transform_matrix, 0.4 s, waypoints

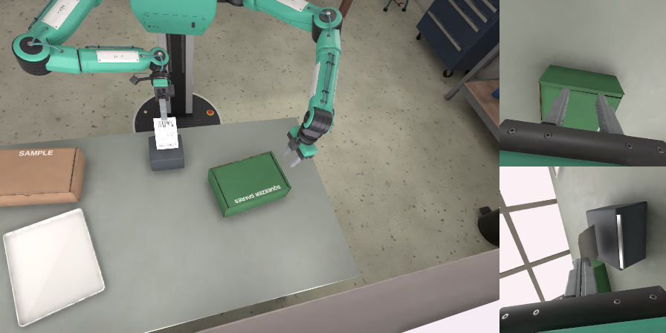R 550 -45 158, 90 8 -44, -44 -3 -90, 0. L 725 398 142, 5 -17 -98, 96 28 0, 40. Base. Camera 1279 12 1058, -49 21 -85, 13 98 17
right matrix: 0.087 -0.437 0.895 0.550 -0.996 -0.034 0.080 -0.045 -0.004 -0.899 -0.439 0.158; gripper: 0.000
left matrix: -0.273 0.961 0.052 0.725 0.946 0.278 -0.166 0.398 -0.173 0.004 -0.985 0.142; gripper: 0.040
base: 0.000 0.000 0.000

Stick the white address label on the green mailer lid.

right matrix: 0.079 -0.440 0.895 0.600 -0.997 -0.035 0.071 0.029 0.000 -0.897 -0.441 0.188
left matrix: -0.263 0.963 0.050 0.726 0.949 0.268 -0.165 0.398 -0.172 0.004 -0.985 0.141
